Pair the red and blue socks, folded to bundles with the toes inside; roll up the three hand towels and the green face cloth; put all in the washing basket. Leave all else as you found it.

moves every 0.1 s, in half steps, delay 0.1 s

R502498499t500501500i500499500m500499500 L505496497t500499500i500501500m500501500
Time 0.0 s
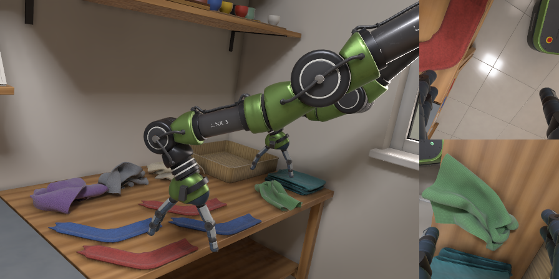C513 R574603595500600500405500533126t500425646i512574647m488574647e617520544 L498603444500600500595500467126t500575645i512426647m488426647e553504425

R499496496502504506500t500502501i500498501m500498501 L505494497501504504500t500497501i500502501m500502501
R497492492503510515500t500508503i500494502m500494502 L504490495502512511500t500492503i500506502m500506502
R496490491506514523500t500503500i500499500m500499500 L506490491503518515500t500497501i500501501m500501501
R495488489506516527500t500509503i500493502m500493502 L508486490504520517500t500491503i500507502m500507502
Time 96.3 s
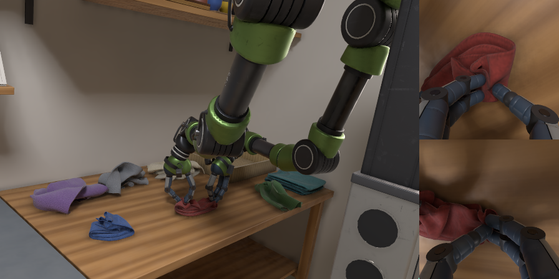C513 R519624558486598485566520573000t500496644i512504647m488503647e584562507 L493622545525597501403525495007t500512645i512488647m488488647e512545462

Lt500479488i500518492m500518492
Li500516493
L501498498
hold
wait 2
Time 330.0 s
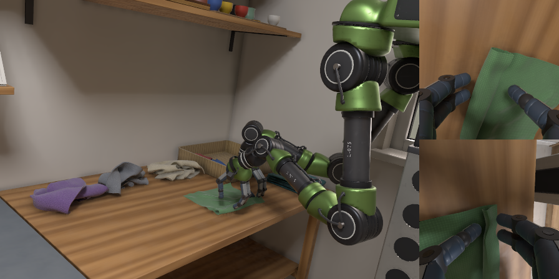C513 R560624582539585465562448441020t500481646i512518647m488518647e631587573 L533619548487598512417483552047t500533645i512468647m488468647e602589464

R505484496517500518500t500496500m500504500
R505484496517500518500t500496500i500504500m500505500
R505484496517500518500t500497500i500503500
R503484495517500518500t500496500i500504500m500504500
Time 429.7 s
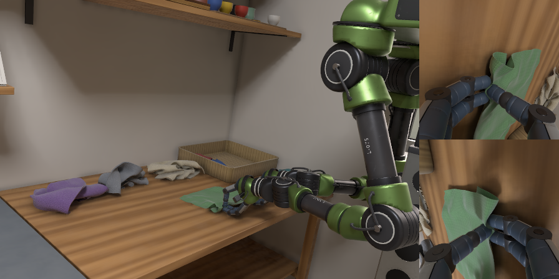C513 R556625574452576543560565453000t500495643i512507645m488507645e675592570 L531625547452576544436435541000t500506642i512493644m488493644e614580443

R501496498489500488500t500491502i500507501m500507501 L502496501489500488500t500510503i500492502m500492502
R503496499489502488500t500490502i500508502m500508501 L502496501489500488500
R503496499487502487500 L502496501487500487500t500506501i500494501m500495501
R501498498486500484500t500496500i500504500m500504500 L503498499485500483500m500497500
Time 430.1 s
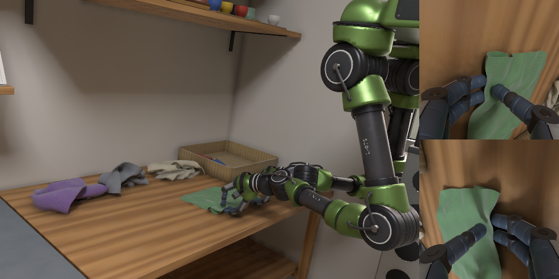C513 R556625574457582539564557449009t500487645i512513646m488513646e673592569 L531625547457582538431443545010t500514645i512487646m488487646e613581445

R501498498484500480500t500497500i500503500m500503500 L503500499484500480500t500503500i500497500m500497500
R501498498482500479500 L503498499482500479500
R504498498481500478500t500497500i500503500m500503500 L504500498481502478500t500503500i500497500m500497500
R504500498481500478500 L506500499481502478500
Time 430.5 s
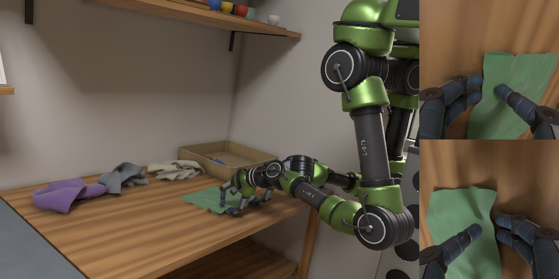C513 R556625574467589531569545444018t500482645i512517646m488517646e670592568 L531625546466589530426455549017t500518646i512483646m488483647e612583450

R504498498480500480500t500498500i500502500m500502500 L506500499481502478500t500502500i500498500m500497500
R505498496481500481500 L507498497481500478500m500498500
R509498494482500479500t500498500i500502500m500502500 L509498494481500481500t500502500i500498500m500498500
R507496493482500479500t500499500 L509496494481500481500
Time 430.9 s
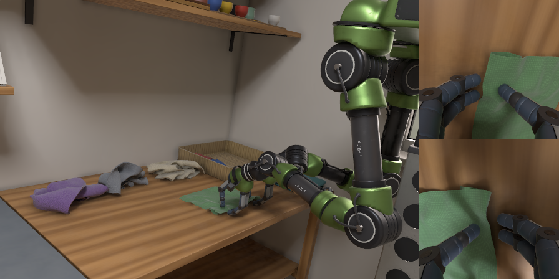C513 R557625573478596520574530440022t500480645i512519646m488519646e666593566 L532625546478596520421471554022t500520646i512481646m488481647e609586456

R506494494482500479500t500498500i500502500m500502500 L506492494481500481500t500502500i500498500m500498500
R500486500485500483500 L501484498485500483500
R497476505485500486500t500498500i500502500m500502500 L494476506486500484500t500502500i500498500m500498500
R491468511487500487500 L489468510488500485500
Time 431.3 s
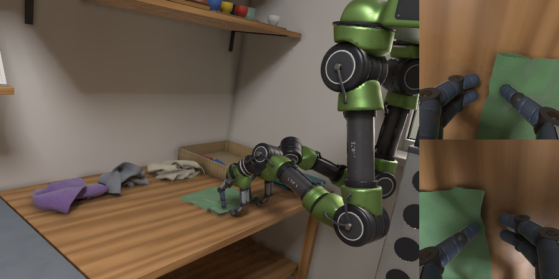C513 R558624572490599510577514437026t500478645i512521647m488521646e660593565 L533624545489599509419486557026t500522646i512479647m488479647e605589462

R485468516489500488500 L483468515487500487500
R472472525490500489500 L475472524489500488500
R466480531492500490500 L466480531492500490500
R475488524 L474486526494500494500
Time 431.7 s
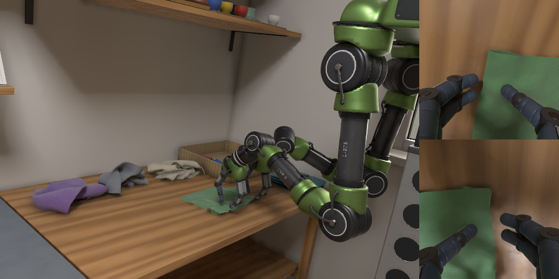C513 R555619575497600503577504437029t500476645i512522647m488522646e652592565 L531619547497600502418497557029t500524646i512478647m488478647e598591472

R487494513 L487494513
hold
R503498499500500500500
hold
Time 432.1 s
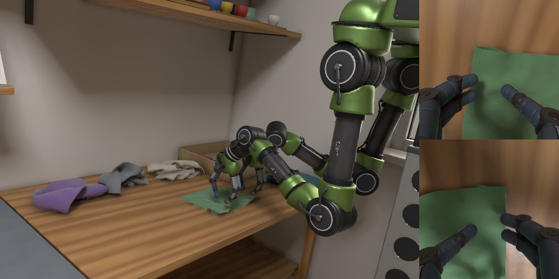C513 R552618578500600501577500437029t500476645i512522647m488522646e647591566 L527618550500600499418500557029t500524646i512478647m488478647e593592478

hold
R500508500 L502508501
R499518502498500499500t500501500i500499500 L503516499501500498500t500499500i500501500m500501500
R502524501497500498500m500499500 L504522498499500497500
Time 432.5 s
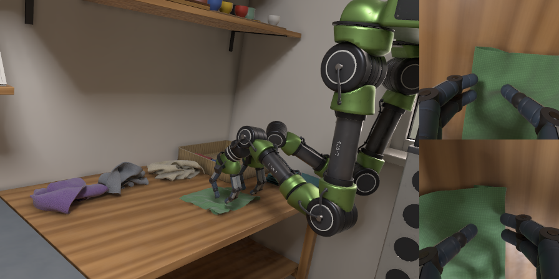C513 R552618578500600500577500437029t500476645i512522647m488522646e647591566 L527618550500600500418500557029t500524646i512478647m488478647e593592478

R502524501 L504522498
R502522501 L504522498
R500522500 L504522498
R500520500 L503520499
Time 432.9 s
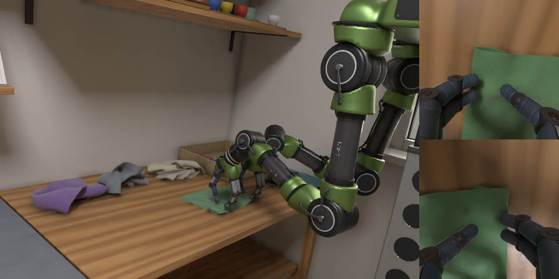C513 R552622578501600499577498437027t500477645i512522647m488522646e647591566 L527622550501600499418502557027t500523646i512478647m488478647e594592477

R501518498 L503518499
R503512499 L501512498
hold
L500500500
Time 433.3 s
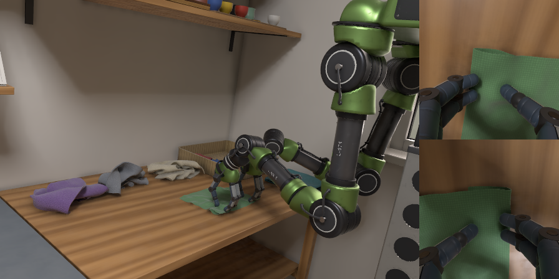C513 R552626578501600499577498437027t500477645i512521647m488522646e648591566 L528626550501600499418502557027t500523646i512478647m488478647e595592476

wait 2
R501500498 L503500499
R501502498 L503502499
R503506499t500502500i500498500m500499500 L503506499t500497499i500502499m500502499
R503506499t500506498i500495499m500496499 L503506499t500493498i500505499m500505499
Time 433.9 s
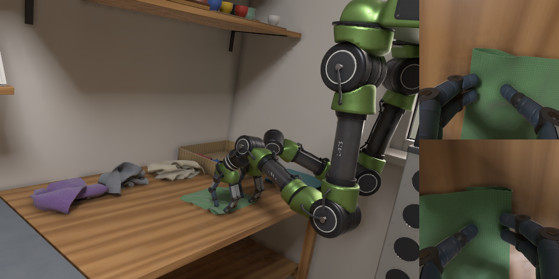C513 R552626578501600499577498437027t500477645i512521647m488522646e648591566 L527626550501600499418501557027t500523646i512478647m488478647e595592476

R503508499t500510497i500492498m500492498 L503508499t500490497i500507498m500507498
Rt500510497i500493498 Li500506498m500506498
Rt500505499 Li500504499m500504499
Rt500501500i500499500m500499500 Lt500500501i500501500m500501500
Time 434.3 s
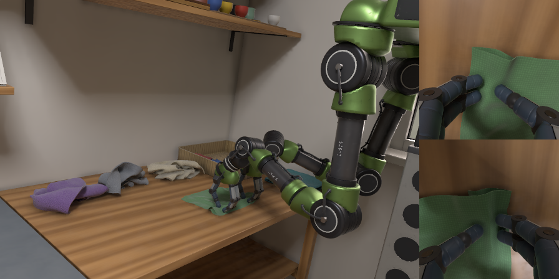C513 R552627578501600499577499437013t500486643i512515645m488516645e649591566 L528627550501600499418501557013t500514643i512484645m488484645e595592476

Rt500498502m500500501 L501504498t500502501i500499501m500499501
R502504501t500497502i500502501m500501501
Rm500501501 Lt500503501i500498501
R503506499i500501501 Lt500504502m500498501
Rt500496502i500501501m500501501 Lt500502501i500499501m500499501
Ri500502501m500502501
Rt500497502i500502501m500501501 Lt500499500i500502500m500502500
Rt500501500i500499500m500499500 Lt500495499i500504499m500504499
R502506501t500504499i500497499m500496499 Lt500494498i500505499m500505499
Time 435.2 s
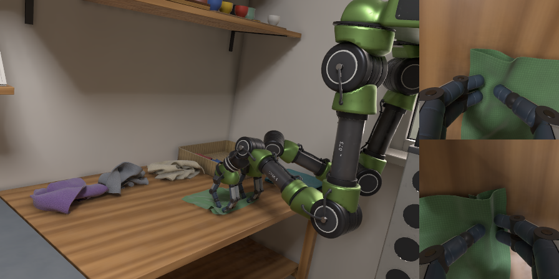C513 R552627578501600499577499437011t500487644i512515645m488515646e649592566 L528627550501600499418501557011t500514643i512486645m488485645e595592476

Rt500503499m500497499 Lm500505499
R503504499t500505499i500496499m500495499 Lt500496499i500505499m500504499
Rt500505498i500495499m500495499 L500504500t500497500m500503500
R503504499
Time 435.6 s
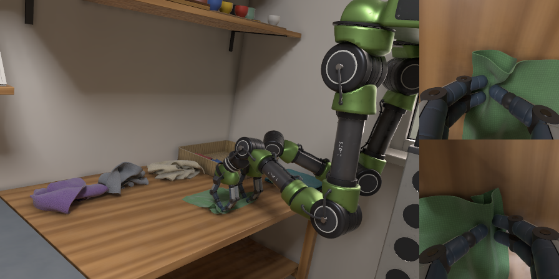C513 R552627578501600499577499437004t500491643i512511644m488512645e649592566 L528627550501600499418501557002t500509642i512490644m488490644e595592476

Rt500504499i500496499m500496499 Lt500497500i500503500m500503500
Lt500497499m500504499
R500504500 Li500504499
Rt500503499i500497500m500497500 Lt500496499m500504499
R503506499
R503506499
Rm500498500 L503506499
Rt500504499i500496499m500498499 Li500504499m500505499
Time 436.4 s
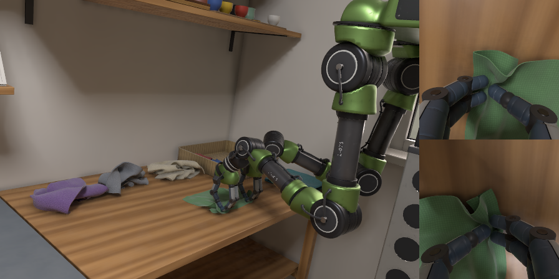C513 R552627578501600499577499437000t500493642i512509644m488508644e649592566 L528627550501600499418501557000t500508643i512490645m488490645e595592476

hold
R502504501
Rm500497499 L500506500t500495498i500505499
R503506499 L500504500
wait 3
R502494501506500506500 L500494500506500506500
R502482501511500512500 L500482500511500512500
R500470500516500515500i500496499 L500470500515500517500
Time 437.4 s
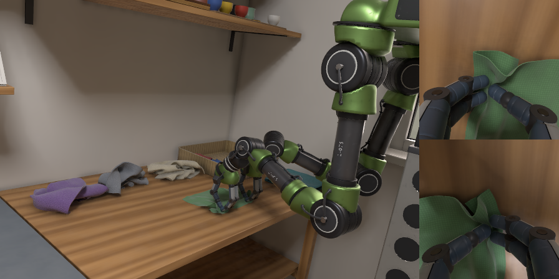C513 R552627578500600500577500437000t500494642i512508644m488507644e649592566 L527627550501600500418500557000t500508643i512492645m488491645e595592476

R500466500517500518500t500504498 L503466499518500521500m500505498
R502470501519498522500 L502470501519500522500
R502476501521498523500i500497499 L500476500521500523500t500495498
R502480501523500524500t500504499 L499480502523500524500
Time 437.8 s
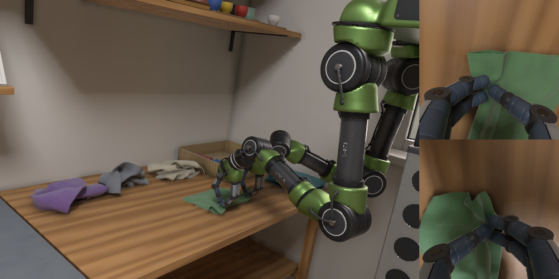C513 R551622579490599510577514438000t500494642i512507644m488507644e653592565 L527622551489599510419486557000t500508643i512492645m488491645e600591470

R500482500524500525500 L499482502523500527500
R500484500523500527500m500497499 L498486503523500527500
R500486500523500527500i500496499m500496499 L499488502523500527500
R502492501523500527500t500504498 L499490502523500527500
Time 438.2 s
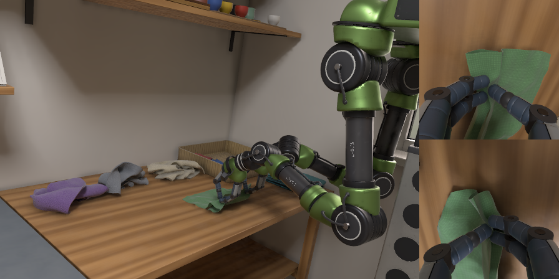C513 R550619579475594523573534441000t500495643i512507644m488507644e660593565 L526619551475594523422467554000t500507643i512492645m488491645e605589462

R501494503523500527500 L499492502523500527500
R501498503523500527500t500505498 L499496502523500527500
R500500500523500527500 L499498502526500526500
R500500500523500527500 L499500502526500526500
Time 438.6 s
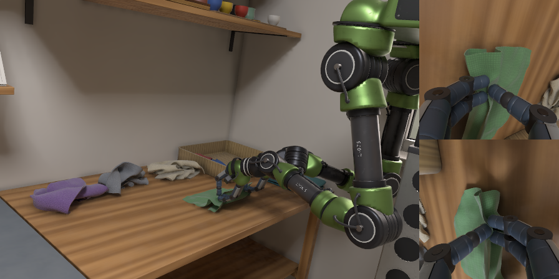C513 R550617580461585536567553447000t500495643i512507645m488507645e667592567 L525617552461585535429448547000t500507643i512492645m488491645e610585454

R500500500523500524500 L499500502523500524500
R500500500515500517500 L502502501515502517500
hold
L502500501
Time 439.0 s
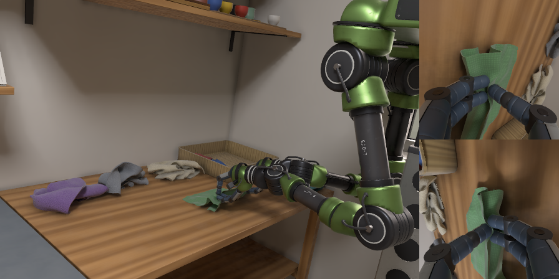C513 R549617580450574546558568455000t500495643i512507645m488507645e671592568 L524617553450573546437433539000t500507643i512492645m488491645e612583449

hold
hold
hold
R491474511498500499500 L489474510497498498500
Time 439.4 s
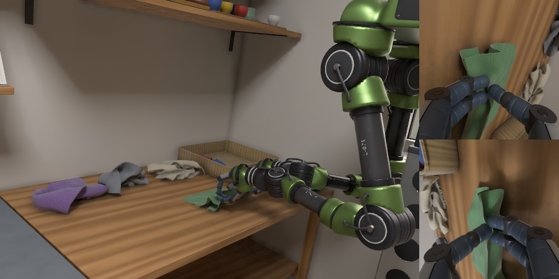C513 R549617580449572547557569455000t500495643i512507645m488507645e671592568 L525617553449572547438431539000t500507643i512492645m488491645e612583449

R477448521496500495500 L477448521495498497500
R469430530493500493500 L467430529493500493500
R465426532493500493500 L465426532493500493500
R465426532493500493500 L467426533491502492500
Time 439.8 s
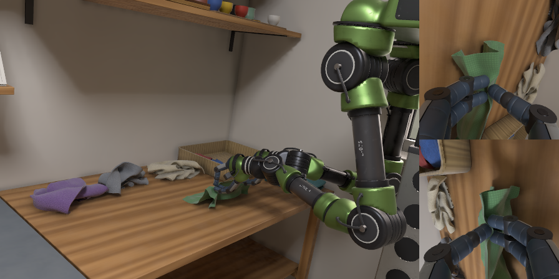C513 R546609584451575544559566453000t500495643i512507645m488507645e668592567 L520609556451575544436434540000t500507643i512492645m488491645e610585453

R465424532493500493500 L467424533493502493500
R464422534494500494500 L464424534493500493500
R463422536494498494500 L463422536494500494500
R460422536496498495500 L462422537
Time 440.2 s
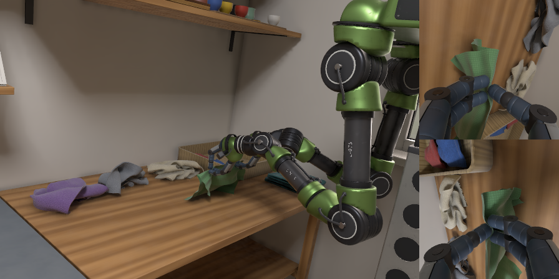C513 R540598589454579541561562451000t500495643i512507645m488507645e658592565 L515598561454578541434438543000t500507643i512492645m488491645e603590465

R459422538496500495500 L460420536495500497500
R459420538498500496500 L460422536495500497500
R463424536498500496500 L461424535496500495500
R475448524i500495499 L475446524
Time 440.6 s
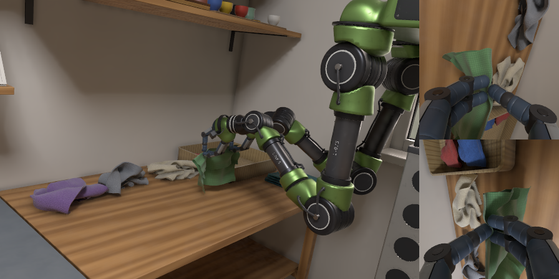C513 R532583596457581539564558450000t500495643i512507645m488507645e644591565 L507583569456581539432442545000t500507643i512492645m488491645e592592480

R490472512
Rm500495499 L499490502
hold
Rt500506498i500495498
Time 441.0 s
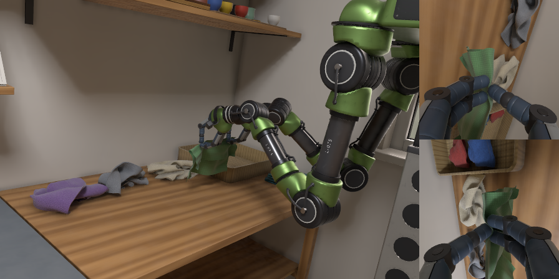C513 R529578599458582539564557449000t500495643i512506645m488507645e637589566 L504578571457582538431443545000t500507643i512492645m488491645e585592488

Rm500495498
R500500500
Rt500507497
Ri500494498
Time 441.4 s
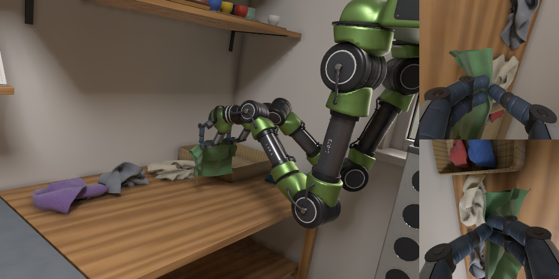C513 R529578598457582539564557449000t500495644i512506646m488507645e637589566 L504578571457582538431443545000t500507643i512492645m488491645e585592488

hold
Rm500494498
hold
hold
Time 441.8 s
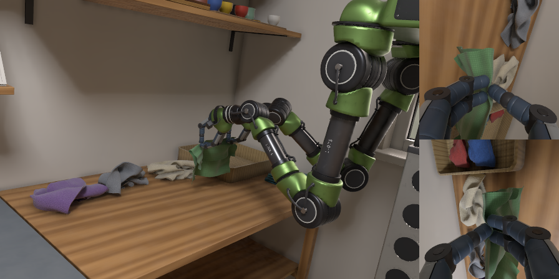C513 R529578598457582539564557449000t500495644i512506646m488507645e637589566 L504578571457582538431443545000t500507643i512492645m488491645e585592488

hold
hold
hold
hold
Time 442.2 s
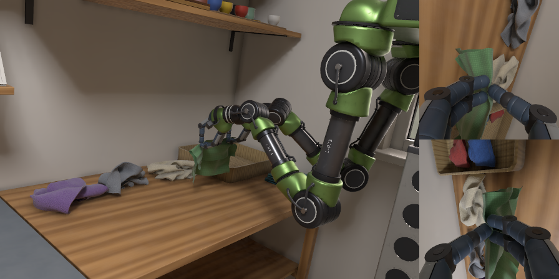C513 R529578598457582539564557449000t500495644i512506646m488506646e637589566 L504578571457582538431443545000t500507643i512492645m488491645e585592488

hold
hold
hold
hold
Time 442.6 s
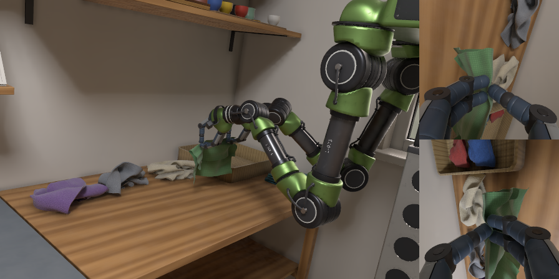C513 R529578598457582539564557449000t500495644i512506646m488506646e637589566 L504578571457582538431443545000t500507643i512492645m488491645e585592488

hold
hold
B500504500
B500513500
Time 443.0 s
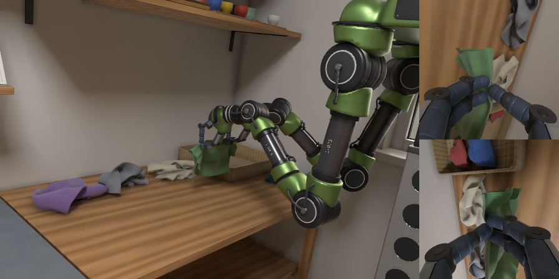C513 R529578598457582539564557449000t500495644i512506646m488506646e637589566 L504578571457582538431443545000t500507643i512492645m488491645e585592488

B500525500
B500535500
B500544499
B500552499
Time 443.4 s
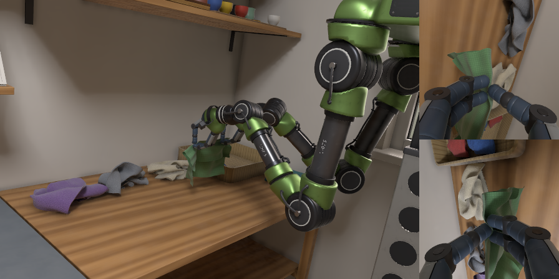C513 R521578590457582538564557449000t500495644i512506646m488506646e630589559 L497578562457582538432443545000t500507643i512492645m488491645e579592480

B500557500
B501560500
B501562499
B500563499
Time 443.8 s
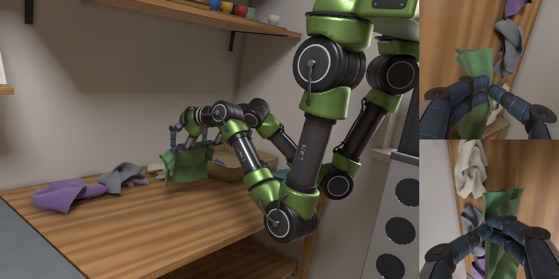C513 R504578571457582539564558449000t500495644i512506646m488506646e614589541 L479578543457582538432443545000t500507643i512492645m488491645e562592462

B500561500
B500556500
B500550500
B500543499
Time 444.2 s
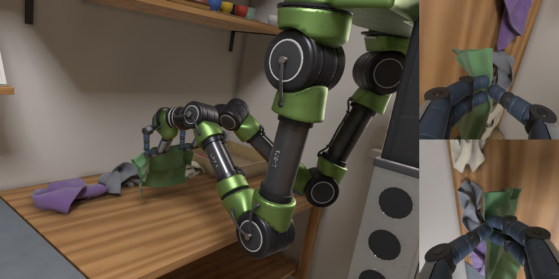C513 R486578551458582539564557449000t500495644i512506646m488506646e596589521 L461578524458582539432443545000t500507643i512492645m488491645e544592443

B500533499
B500523500
B500512500
hold
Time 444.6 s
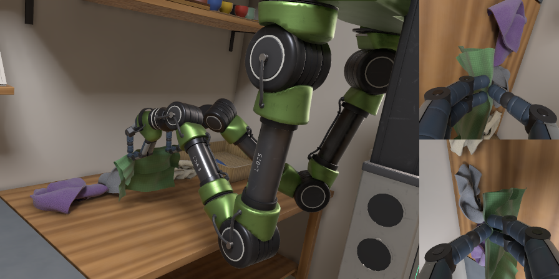C513 R478578542458582539564557449000t500495644i512506646m488506646e586589510 L453578514458582539432443546000t500507643i512492645m488491645e534592432

L505498503
hold
hold
hold
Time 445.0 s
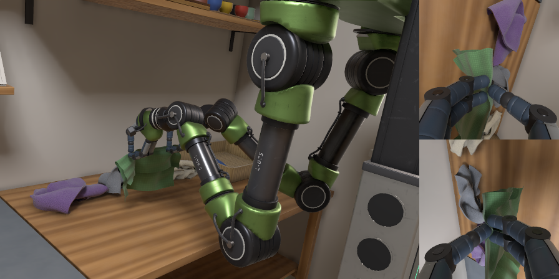C513 R478578543457582539564557449000t500495644i512506646m488506646e586589509 L453578515457582538432443546000t500507643i512492645m488491645e534592431

hold
hold
hold
hold
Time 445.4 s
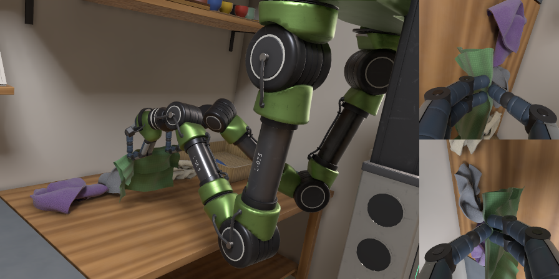C513 R478578542458582539564557449000t500495644i512506646m488506646e586589509 L453578515457582539432443546000t500507643i512492645m488491645e534592431

hold
hold
hold
hold
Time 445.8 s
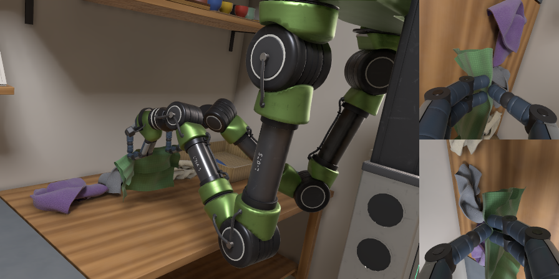C513 R478578542458582539564557449000t500495644i512506646m488506646e586589509 L453578515457582539432443546000t500507643i512492645m488491645e534592431

hold
hold
hold
hold
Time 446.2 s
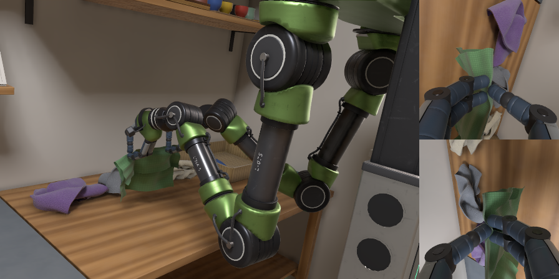C513 R478578542458582539564557449000t500495644i512506646m488506646e586589509 L453578515457582539432443546000t500507643i512492645m488491645e534592431

hold
hold
hold
hold
hold
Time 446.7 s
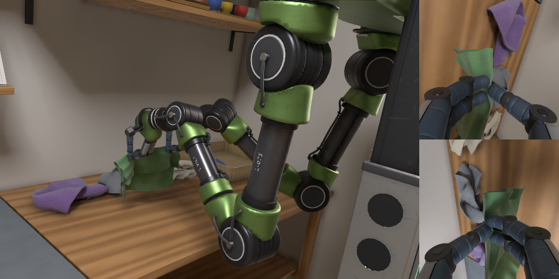C513 R478578542458582539564557449000t500495644i512506646m488506646e586589509 L453578515457582539432443546000t500507643i512492645m488491645e534592431

R480514506 L480514506
R458530514498500499500 L459528512498500499500
R444540517497500498500 L445540515
R448542515 L448542512498500496500
